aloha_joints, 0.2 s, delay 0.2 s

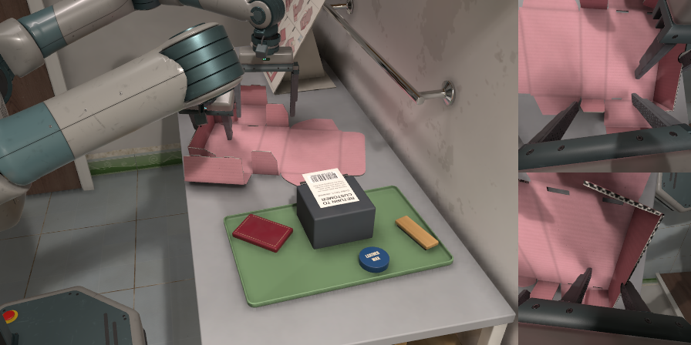R joints 110 7 -115 104 -90 39 35, 564 161 759, 19 44 -88, -91 42 2, 60. L joints 105 25 -108 76 107 -84 -58, 702 172 790, -3 1 -100, -96 27 4, 127. Torso joints 472. Base. Camera 364 -959 1412, 22 79 -57, 96 -29 -4
[1.839, 0.442, -1.885, 1.327, 1.872, -1.474, -1.016, 0.99, 1.927, 0.118, -2.005, 1.813, -1.579, 0.680, 0.604, 0.47, 0.472, 0.000, 0.000, 0.000]

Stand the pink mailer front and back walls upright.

[1.859, 0.488, -1.882, 1.411, 1.870, -1.476, -0.971, 0.99, 1.909, 0.120, -2.009, 1.795, -1.569, 0.678, 0.578, 0.43, 0.472, 0.000, 0.000, 0.000]
